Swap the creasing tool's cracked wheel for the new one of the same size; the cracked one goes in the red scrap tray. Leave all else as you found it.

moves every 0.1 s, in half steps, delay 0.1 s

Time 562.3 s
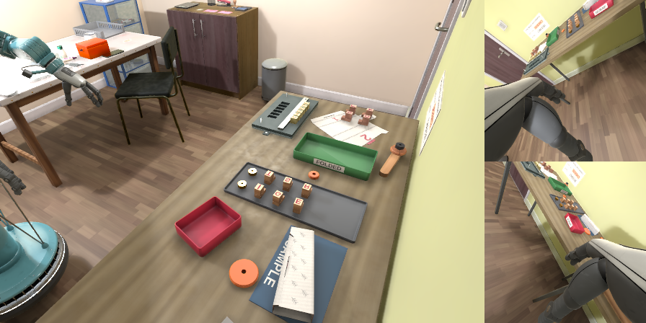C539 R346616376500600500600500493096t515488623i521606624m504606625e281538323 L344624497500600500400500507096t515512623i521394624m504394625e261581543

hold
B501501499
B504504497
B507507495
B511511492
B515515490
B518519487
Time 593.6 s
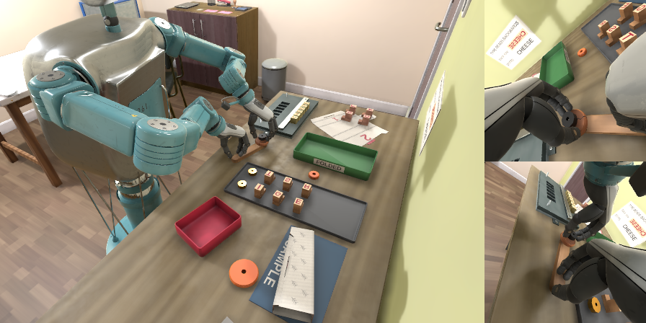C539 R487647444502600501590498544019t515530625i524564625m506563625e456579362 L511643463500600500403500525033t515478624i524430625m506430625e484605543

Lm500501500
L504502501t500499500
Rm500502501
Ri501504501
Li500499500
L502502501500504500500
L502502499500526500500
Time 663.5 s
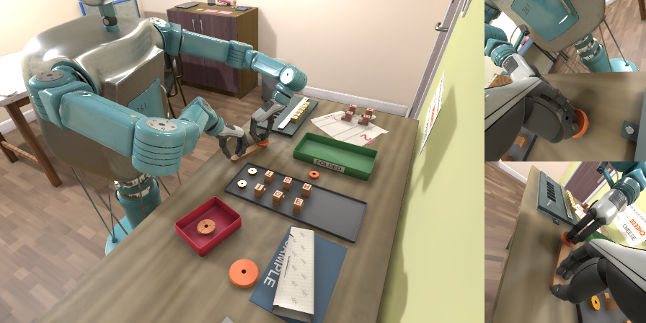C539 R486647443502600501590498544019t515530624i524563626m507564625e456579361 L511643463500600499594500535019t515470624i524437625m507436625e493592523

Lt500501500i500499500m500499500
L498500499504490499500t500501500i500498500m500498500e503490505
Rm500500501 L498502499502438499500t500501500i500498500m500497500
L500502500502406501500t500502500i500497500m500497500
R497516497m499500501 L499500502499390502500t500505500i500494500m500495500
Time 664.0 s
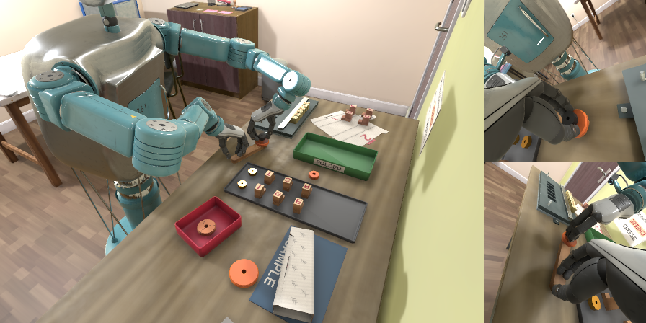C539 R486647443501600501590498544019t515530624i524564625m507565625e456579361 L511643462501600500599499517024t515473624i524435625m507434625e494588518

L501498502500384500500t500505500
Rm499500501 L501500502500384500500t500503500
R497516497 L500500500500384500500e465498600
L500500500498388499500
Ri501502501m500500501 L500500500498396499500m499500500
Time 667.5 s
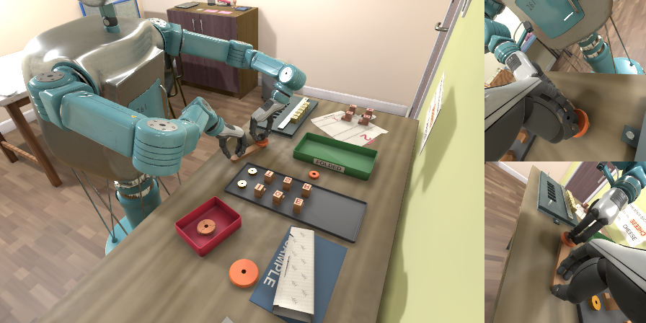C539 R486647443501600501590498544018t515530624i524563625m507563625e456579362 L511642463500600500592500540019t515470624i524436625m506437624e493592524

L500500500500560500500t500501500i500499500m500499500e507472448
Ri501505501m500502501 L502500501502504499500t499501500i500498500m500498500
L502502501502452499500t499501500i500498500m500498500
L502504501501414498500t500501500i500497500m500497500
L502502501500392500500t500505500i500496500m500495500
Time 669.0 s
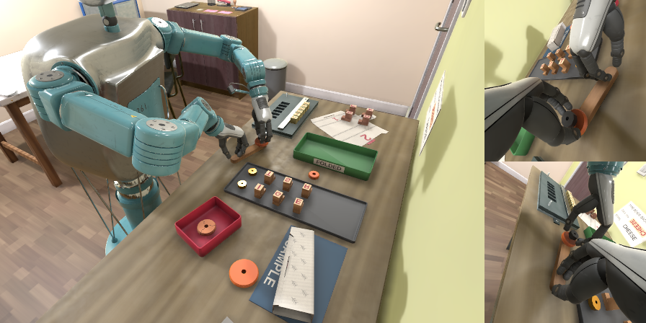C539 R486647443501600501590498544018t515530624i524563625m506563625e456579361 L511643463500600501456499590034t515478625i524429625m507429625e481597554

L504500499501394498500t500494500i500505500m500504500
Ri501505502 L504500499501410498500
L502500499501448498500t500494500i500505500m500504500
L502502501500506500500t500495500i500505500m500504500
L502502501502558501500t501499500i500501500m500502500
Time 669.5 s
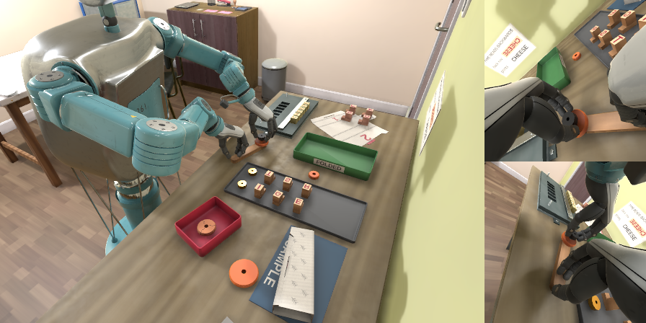C539 R486647443502600501590498544018t515530624i524563625m506564625e456579362 L511643463500600500405500531025t514473625i524434625m507433625e481609543

L501502502502592501500t501494498i500502499
L502504501502608501500t501486496i499505498m500504498
L502502501499610502500t501479493i499508497m499508496e512436535
L502500501498604501500i499508498e524426516
L504500499498600501500i499509498m499509497
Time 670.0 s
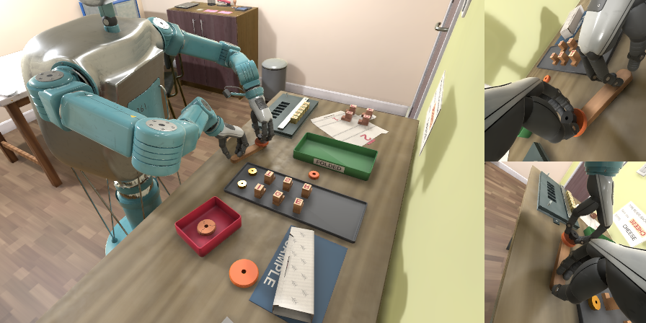C539 R486647443502600501590498544018t515530624i524563626m506564625e456579361 L510643463500600502453499588019t516470624i524437625m506435624e481599553

L504498499498598501500t500482494m500509497
R499514498 L504498499498604501500
Ri501505501m500501501 L504500499498610499500
R499516498 L503500497500616500500
L501498496500618500500e537486392
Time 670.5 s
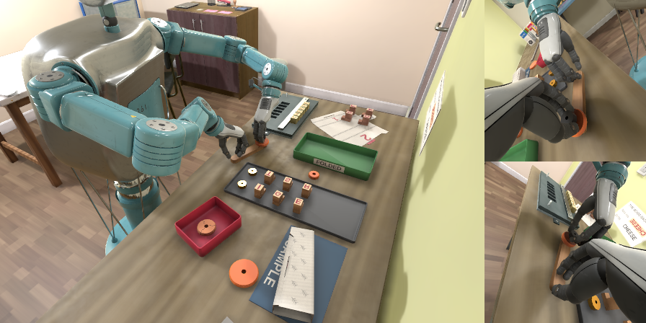C539 R486647443501600501590499544019t515530624i524563626m506564626e456579361 L511643463501600500541500591018t516469624i524437625m506435625e487594544

L501498498499618502500
L501498498502616501500t500483495i498507498m500508498
Ri501506501 L501498498502604501500t500492498i499503499m500504499
L499498498502584501500t500501500i501500500m500500499e507476423
L499498498500554500500i501499500m500499500
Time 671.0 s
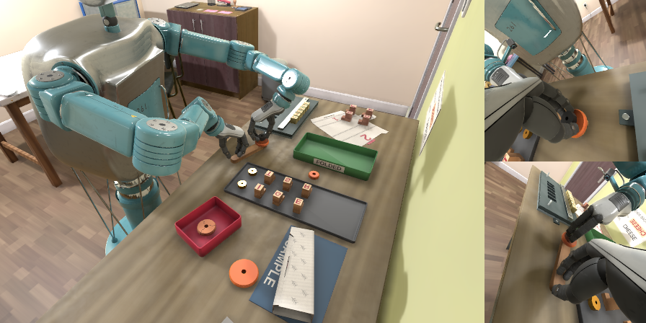C539 R486647443501600501590499544018t515530624i524563625m506563625e456579362 L511643463500600500599500513019t516470624i524437625m506435625e494590517

Rm500502501 L501498498500524500500t500501500i500498500m500498500
Lt500501499i500497500m500497500
Lt499502499i500496500m500495500
R497514497 Lt499505499i500494500
Lt499505500
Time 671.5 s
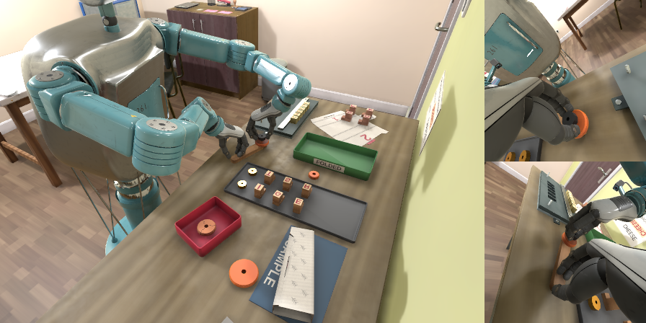C539 R486647443501600500590499544019t515530624i524563625m506564625e456579362 L511643463500600500599500489026t516474624i524434625m506432625e494588511

Rm500501501 Lt499503500
L500502500500480500500t500501501
L500502500500454500500e501504538
L502502501500424500500i500499500
R499516498i501504502 L502502501500400500500
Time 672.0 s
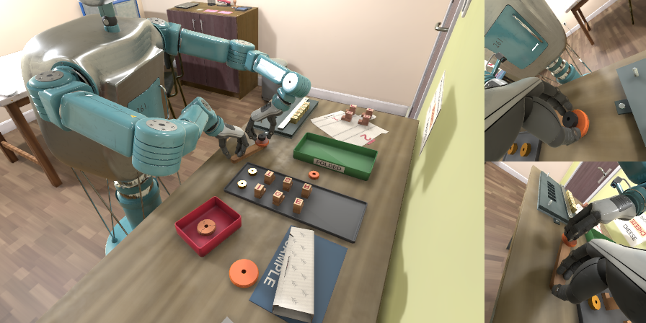C539 R486647443501600500590499544019t515530624i524564625m506564625e456579362 L511643462500600500600500504034t515478624i524429625m506429625e494589515

Rm500500501 L502502501500388500500e483516610
L501500502499384502500m500499501
R497516497 L502500501498384501500
L502500501498384499500e464496598
L500500500498388499500
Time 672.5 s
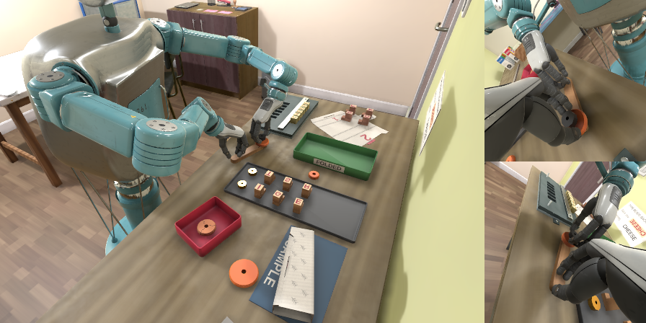C539 R486647443502600501590498544018t515530624i524563626m506563626e456579361 L511643463500600501553499585034t515478625i524429625m506428626e489592541

Ri501505501 L498502499498396499500e469500560
Rm500501500 L498502499498402501500e470532537
L501502498498402501500e469564514
L502500499500398500500e473574492
Ri501505501 L502500499500392500500
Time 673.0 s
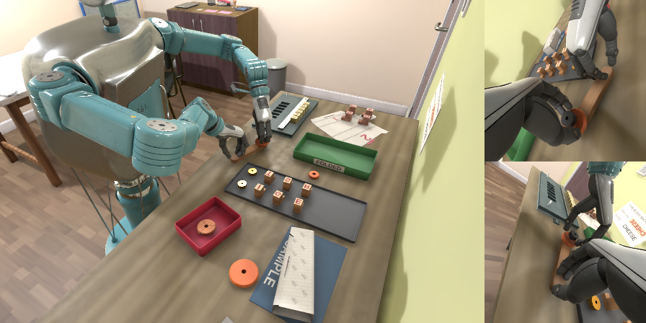C539 R486647443502600501590498544018t515530624i524563626m506563625e456579361 L511643463500600501463499593035t515478625i524429625m506428626e481597554

L504500499501390498500t500497500i500502501m500504500
L504500499501402498500t500494500i500504501m500506500
L502500501501428498500i500505500m500506500
L500502500500484500500t500495500i500507500m500506500
L500502500502538501500t500499499i499503499m500501499
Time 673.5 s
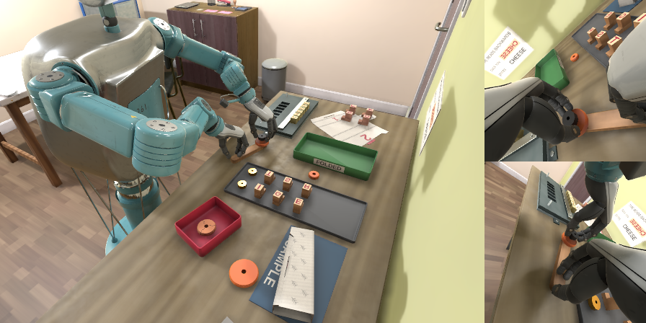C539 R486647443501600501590498544019t515530624i524564625m506564625e456579361 L511643463500600499405500533026t515474625i524432626m506433626e480609543

L502502501502582501500t500494498i499504499m500503498
Rm500500501 L500502500502604501500t501487496i499506498m500506497
L500502500499610502500t501481494i499509497m500509496e506444544
L500502500499610502500t501481494i499510497m499509496e520428523
L502500501498604501500m499509497
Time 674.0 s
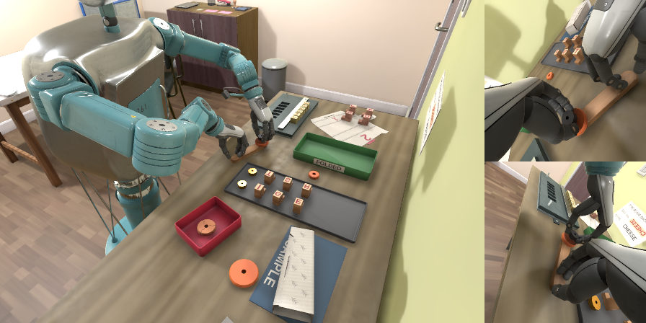C539 R486647443502600501590498544018t515530624i524563625m506563625e456579361 L511643463500600501447499585020t515470623i524435625m506436625e480601553

L502498499498598501500e524472476
L502500499499600502500
L501500498500608500500
L500498500500616500500
L500500500500618500500
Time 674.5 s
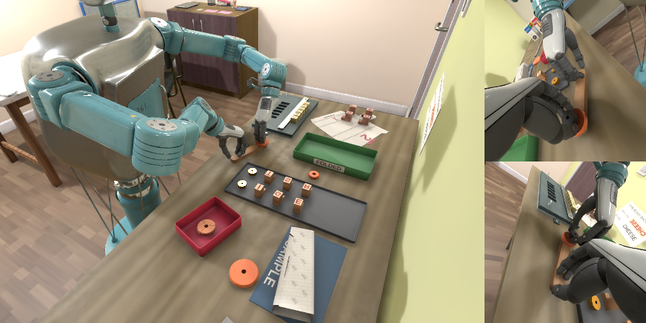C539 R486647443502600501590498544018t515530624i524563625m506563625e456579362 L511643463500600501536499593019t515470623i524436625m506436625e487594545

L499500498500618500500
L499500498500616500500e525478389
L498498499502608501500t501490497i499505498m500505498
L498498499502590501500t500499500i500501500m500501500e510472419
L500498500502552501500t500501500i500499500m500499500
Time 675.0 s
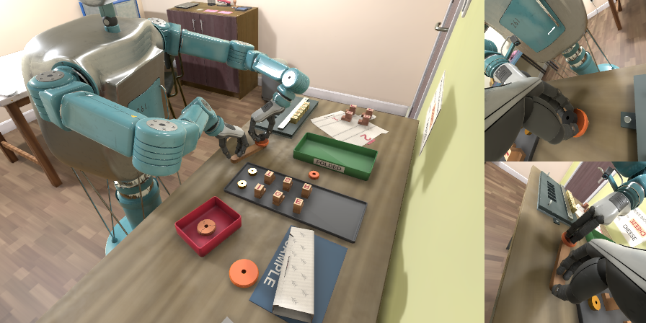C539 R486647443502600501590498544018t515530624i524563625m506563625e456579362 L511643463500600499598500518019t515471624i524436625m506437625e494591518

L500498500501494498500t499501500i500498500m500498500e505488506
L500502500501442498500t500501500i500497500m500497500e501502552
L501502502500408500500t500501500i500497500m500496500
L501502502502390501500t500503499i500496500m500496500
L502502501500384500500
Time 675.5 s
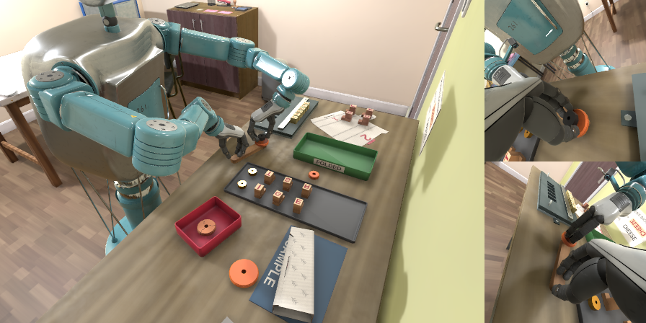C539 R486647443502600501590498544018t515530624i524563625m506563625e456579361 L511643462500600500595500532026t515474624i524433625m506433625e494589522

L500502500500382500500t500503500m500497500
L500502500500382500500i500499500
L500500500498386499500i500499500
L500500500496394501500m501499500
L498500499498400501500e470520545
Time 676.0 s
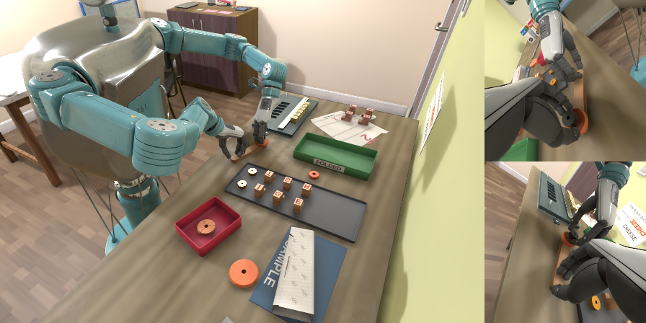C539 R486647443502600501590498544018t515530624i524563625m506563625e456579361 L511643463501600502520498598033t515477624i524430625m506429625e486592548

Ri500505502 L498502499500402500500e467554519
Rm500501501 L501502498500400500500e471568500
L502500499498394499500
Rm500501500 L504500499498388499500
Ri501506501 L504500499499398498500t500496500i500504500m500504500
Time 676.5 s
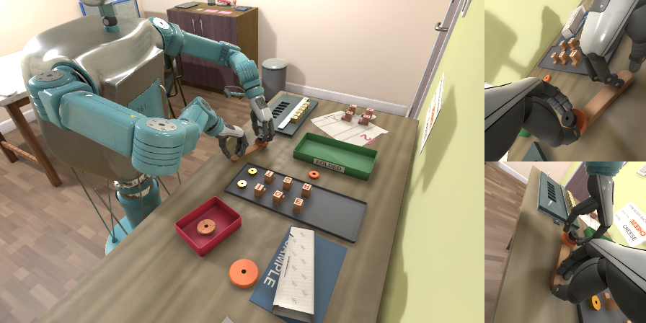C539 R486647443502600501590498544018t515530624i523563626m506563626e456579361 L511643463499600501436499576033t515477624i524429625m507429625e479602552

L502500499501416498500
L502502501502446501500i500504500m500504500
L502502501502476501500t500497500i500504500m500504500
R499514498 Li500504500m500504500
Ri501505501 L500502500t500497500m500504500
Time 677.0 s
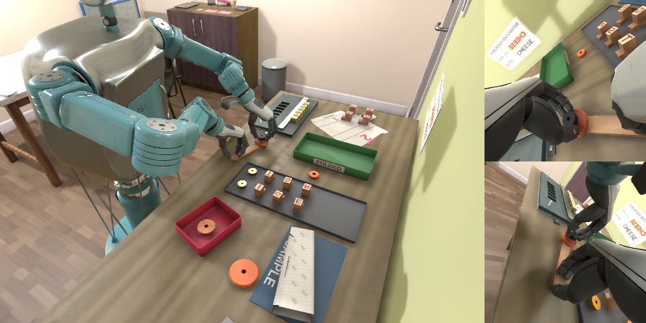C539 R486647443501600501590498544019t515530624i524563625m506564625e456579361 L511643463500600499403500524025t515473624i524434625m507433625e480610541

R499516498 Lt501497499i499501499m500501499
L500502500500508500500t501489497i499504498m499504498
L500502500500534500500t502482494i498508497m499508496
L502502501500562500500t502482495i499509498
L502500501500590500500t501483495m500509497
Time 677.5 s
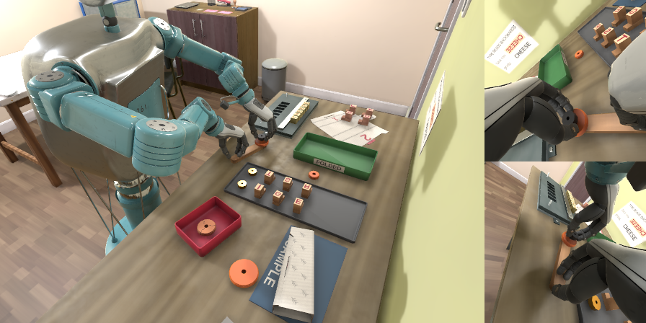C539 R486647443501600501590498544018t515530624i524563625m506564625e456579361 L511643463500600500406500534020t515470623i524436624m506435624e480609543

L502502501501606502500i499509498
L501502498499610502500e510440536
L500502500499608502500e524428518
L502500501498602501500
L502500499498598499500
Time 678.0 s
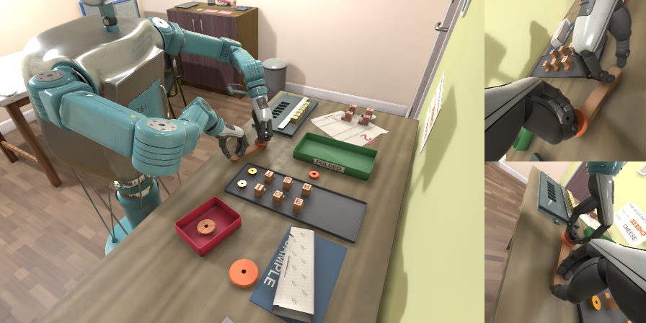C539 R486647443501600501590498544018t515530624i524563625m506563625e456579361 L511643463500600501468499595019t515470623i524437625m506436624e482596554

L502500499500602500500
L502500501500610500500
Rm500500501 L501500498499616502500e535494410
L501500498500616500500
Ri501505502 L501500498502618501500
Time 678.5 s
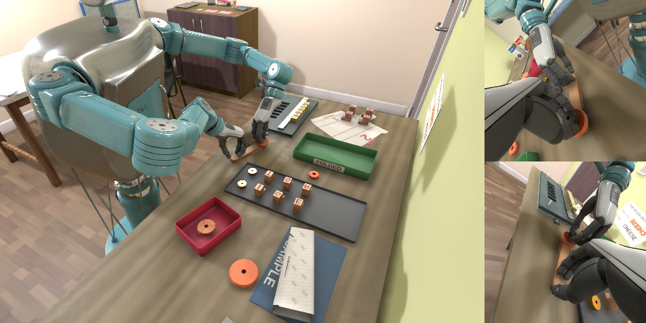C539 R486647443501600501590498544018t515530624i524563625m506563625e456579361 L511643463500600500558500582019t515470623i524436625m506436625e489594539

L500500500502618501500t501484495m500508497
L500500500502606501500t500492498i499504499m500504499e513478402
L498500499502586499500t500501500i500499500m499500500e508470425
L500500500502540499500m500499500
Rm500501501 L500500500502484501500t500501500i500498500m500498500e502492513
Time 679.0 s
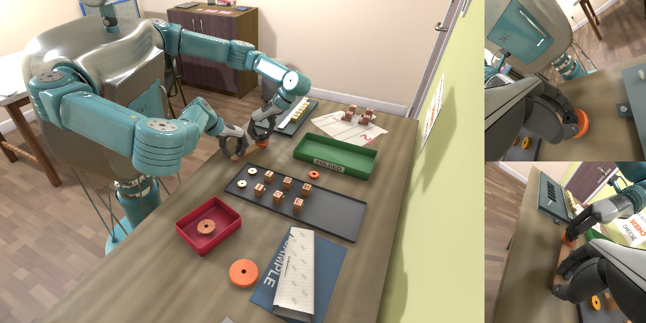C539 R486647443501600501590498544018t515530624i524563626m506563625e456579362 L511643463500600499600500501020t515471624i524436625m506436625e494589514

L500502500502434501500t500501500i500498500m501498500
L501502502500402500500t500502500i500497500m500496500
L501502502500388500500t500503500i500496500
R497514497 L499500502500384500500t500503500i500497500
L500500500500382500500i500498500m500498500
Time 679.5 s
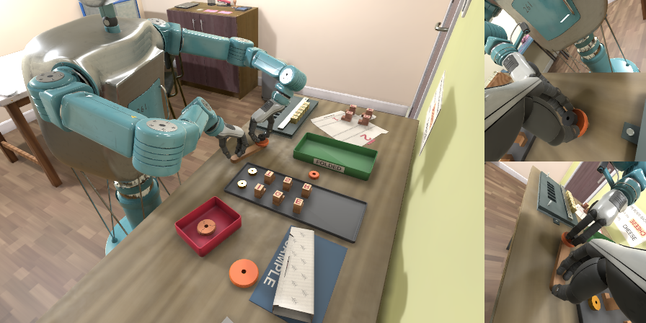C539 R486647443502600501590498544018t515530624i524563626m506563626e456579361 L511643463501600500584499554028t515474624i524432625m506431625e493591529

Rm501502500 L502502501498382501500i500498500
Ri501506501 L502500501498390501500t500501500e467490582
R499516498 L500500500498400499500i499499500m500499500
Rm500501500 L498500499500404500500e473514540
Ri501505501 L496502499499404502500e469554518
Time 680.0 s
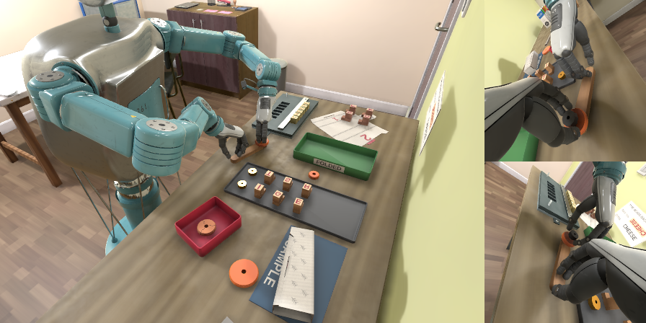C539 R486647443501600501590499544019t515530624i524564626m507564625e456579361 L511643463500600501500499600032t515477624i524429625m506429625e485590552

L501502498500400500500e471574498
L504502499499392498500
Rm499500501 L504500499499388498500i500501500m500501500
L504500499498400499500t500497500i500504500m500504500
L502500499500420500500
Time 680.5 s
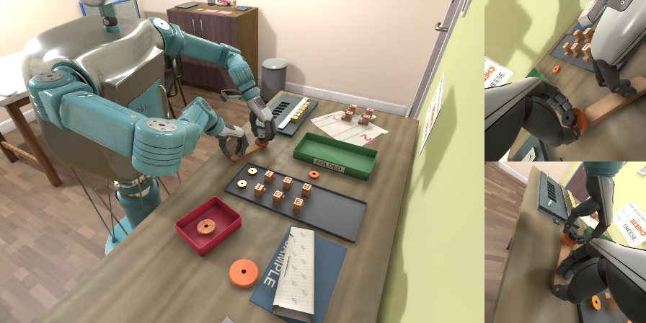C539 R486647443501600501590498544019t515530624i524564625m507564625e456579361 L511643463500600500420500560033t515477624i524429625m506429625e480604549

L502502501502472501500i500504500m500504500
L500502500502528501500t500497500i500504500m500504500
L501502502502574501500i500504500m500504500
L502502501500602500500
L500502500500610500500t500497501i500499500m501499500e501448546
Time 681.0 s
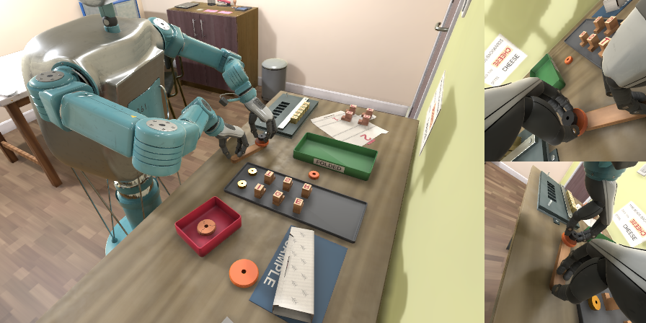C539 R486647443501600501590498544018t515530624i524563625m506563625e456579361 L511643463500600501416500554023t515473624i524434625m506435625e480606548

L500502500499606502500t500499500i500501500m500501500e517432526
Rm501501501 L502502501499600502500t501492498i499505498m500505498e526436504
L504500499498598501500t502485495i499510497m500510496
L502500499498600501500t502482494i499511497m500510496
L500498500500606500500
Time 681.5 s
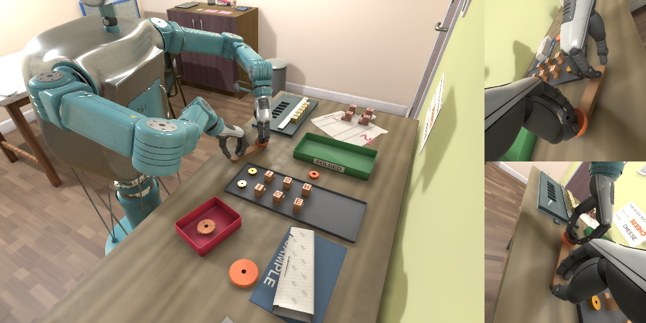C539 R486647443501600501590498544018t515530624i524563625m506563625e456579361 L511643463500600501493499600020t516471624i524435625m506436625e484593552

L500498500500612500500t501482494i498511497m499509496
L501498498500616500500
L501498498500618500500
L501498498500618500500e525478389
L501498498500612500500t501487496i499508498m500506498
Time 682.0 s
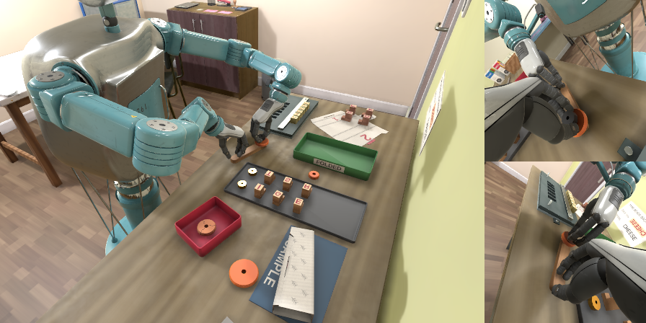C539 R486647443501600500590499544018t515530624i524563625m507563625e456579362 L511643463500600500580500560019t516470624i524436625m506437624e492593531

Rm500502501 L501498498500596500500t500496499i500502499m500502499
L500498500501572498500t500501500i500499500m500499500e506480439
L500500500502540499500t500501500i500498500m500498500
Ri500505502 L502500501t500501500i500498500m500497500
Lt500501500i500497500m500497500
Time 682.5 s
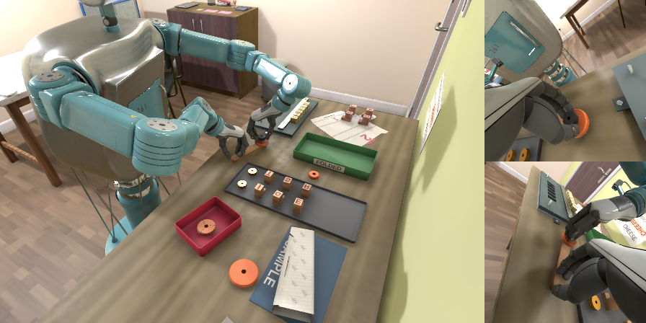C539 R486647443501600501590499544018t515530624i524563625m507563625e456579362 L511643463500600500600500490023t516473624i524434625m506436625e494588511

Lt500504500i500495500m500495500
Rm500501501 Lt499504500m500495500
hold
Ri501505501 Lm501498501
hold
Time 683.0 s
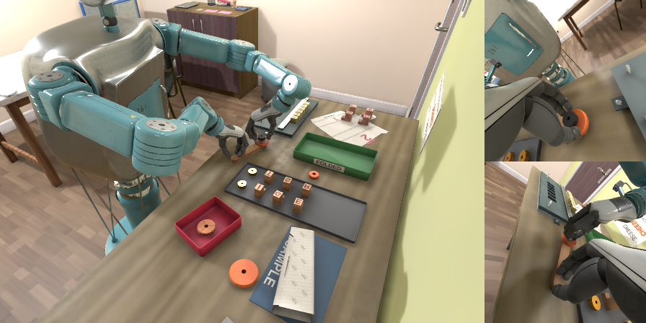C539 R486647443501600501590498544018t515530624i524563626m506563626e456579361 L511643463500600500599500489033t515477624i524429625m506429625e494588511

L502502499
hold
Ri501505501
hold
Rm499501500
L502502501500484500500
Ri501505501 L502502501500458500500
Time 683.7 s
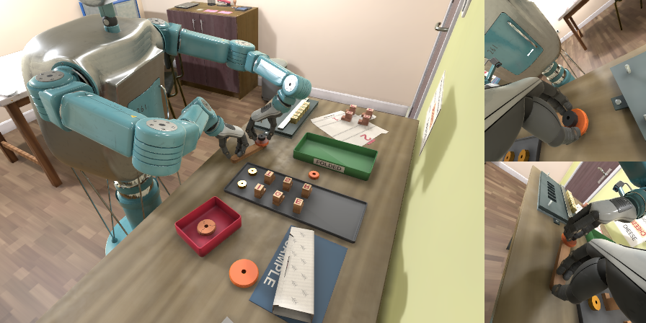C539 R486647443501600501590498544018t515530624i524563625m506563625e456579362 L511643463500600500600500490033t515477624i524429625m507429626e494588511

L502502501498426499500e498508568
L500502500498402499500
Rm501501501 L500500500500388500500
L502500501499384502500e476512614
L502500501498384501500
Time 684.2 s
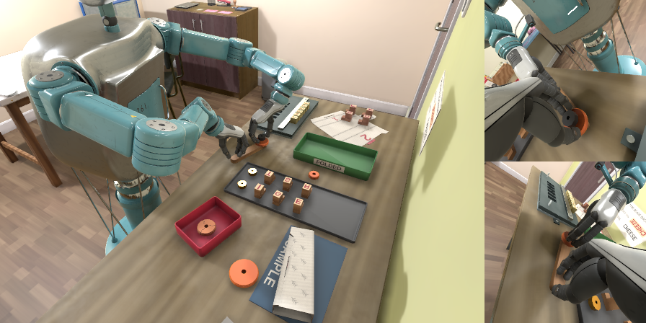C539 R486647443501600501590498544018t515530624i524563625m506563625e456579361 L511643462501600501578499563033t515477624i524429625m507429626e492591529

Ri500505501 L501502502498384499500
L500500500498388499500
L498500499498396501500
L499502498498402501500e469524539
L499502498500402500500e466560515
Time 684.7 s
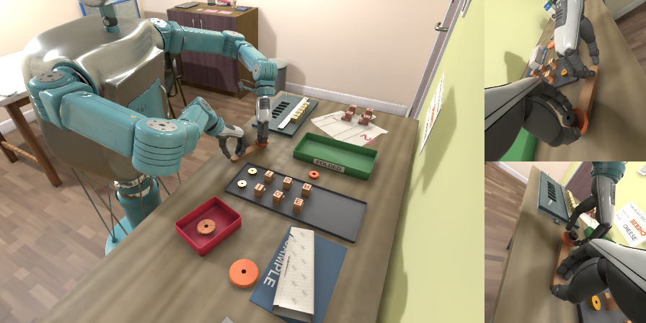C539 R486647443501600501590499544019t515530624i524564625m506563625e456579361 L511643463500600501490499600033t515477624i524429625m507429626e485591552

L502502501500398500500e469576493
L504500499498392499500
L504500499498388499500t500498500i500502500m500503500
L504498499501400498500t500496500i500505500m500506500
L502500501502424499500t500496500
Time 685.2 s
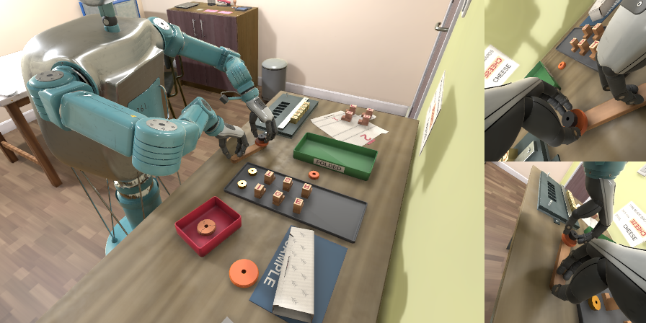C539 R486647443501600501590499544019t515530624i524564625m506563625e456579362 L511643463500600499414500551031t515477624i524430625m507430626e479606549

Ri500504502 L502502501502478501500t500496500i500505500m500505500
L502504501502534501500t500497500i500504500m500503500
L502502501502578501500t500501500i500501500m500501499
Ri501504501 L502502501500602500500t500494498i500502499m500503498
L500502500499612502500t501486496i499505498m499507497e505446545
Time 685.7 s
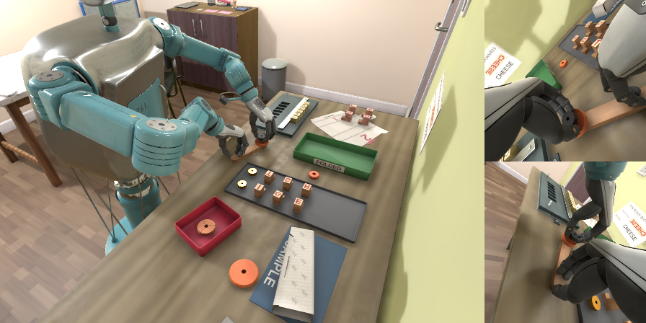C539 R486647443501600501590498544018t515530624i523563626m506563625e456579361 L511643463500600501423499563023t516474624i524436625m507436625e479607548

L500502500499610502500t501480494i499508497m499509496e522428525
L504500501498604501500t501482495m499509497e529438502
L504498501498598501500i499508498m500510497
L504498499498600499500t500483495
L504500499500608500500
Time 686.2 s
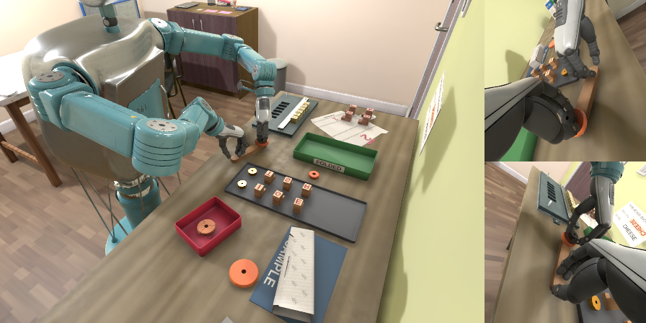C539 R486647443501600501590498544018t515530624i524563626m507563625e456579361 L511643463500600501506499600019t516470624i524437625m506436625e484594552

L502500499500614500500
L502500499499616502500
L502500499501618502500e532482388
L501500498502618501500
L501498498502610501500t499490497i499505499m500506498
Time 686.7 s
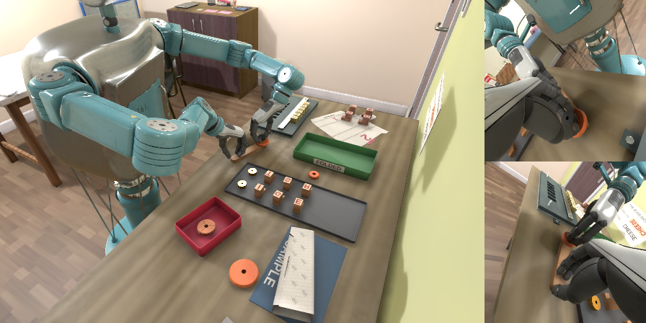C539 R486647443501600501590498544018t515530624i524563626m507563625e456579361 L511643463500600499588500547019t516470624i524437625m506436625e492593530

L500498500502592501500t500498500i500501500m500501500e509474415
L500498500502556501500t500501500i500499500m500499500e507472450
L500498500502500499500t500501500i500498500m500498500
Rm500502501 L500500500502448499500t500501500i500498500m500498500
L500502500500410500500t500502500i500497500m500497500
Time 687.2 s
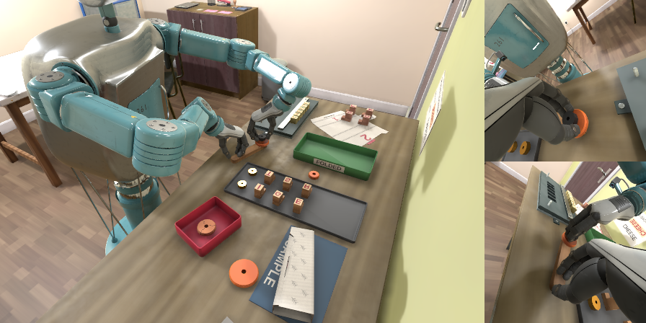C539 R486647443501600501590498544018t515530624i524563625m507563625e456579361 L511643462500600500600500506023t516473624i524435625m507434626e494588514

L502502501500390500500t500505500i500495500m500494500
L502500501499384502500t499504500i500495500
L502500501499384502500e469508610
L502502501498384499500m500499500
L500502500498386499500
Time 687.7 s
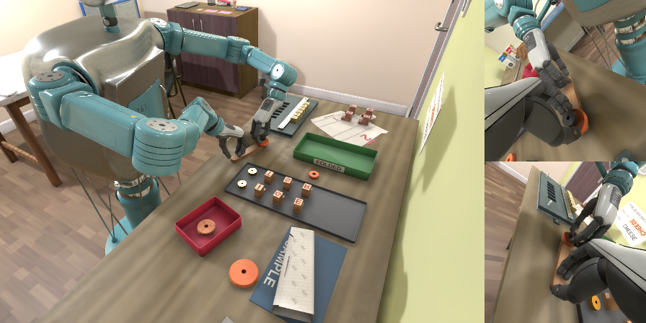C539 R486647443501600501590498544018t515530624i524563626m507563625e456579361 L511643463500600501551499586033t516477624i524430625m507428626e490592538

L500500500498396499500
L500502500498404501500e473506546
L498502499499404502500e472538525
Rm499502500 L499500498500402500500e470568503
L502500499500396500500
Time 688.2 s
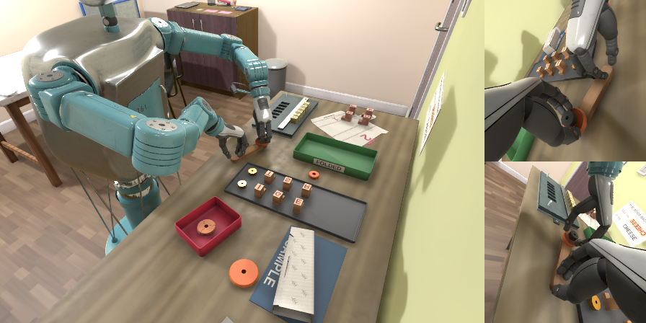C539 R486647443501600501590498544018t515530624i524563626m507563625e456579361 L511643463500600501463499593034t515478624i524429625m507428626e482594554

L504500499498388499500
L504500499499394498500t500495500i500505500m500506499
Rm501501501 L502500499501410498500
L502500501500440500500m500506500
Rm501500501 L502502501502472501500t500496500i500505500m500505500
